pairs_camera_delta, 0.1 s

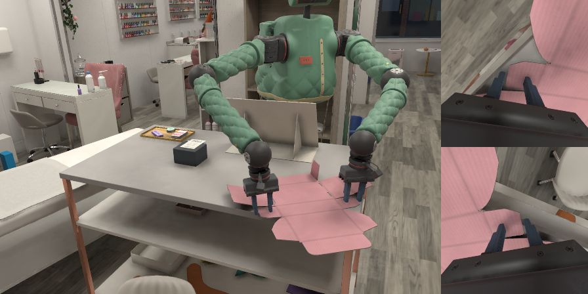R 146 215 1242, 12 92 37, -98 17 -10, 40. L 472 182 1286, -3 94 35, -99 3 -15, 40. Base. Camera 671, -4 -93 -36

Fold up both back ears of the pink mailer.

R: position x=+5 y=+0 z=+1 rotation rx=+0.1 ry=+0.1 rz=+0.0 | L: position x=-5 y=+1 z=+0 rotation rx=+0.2 ry=-0.2 rz=+0.1 grip=+1
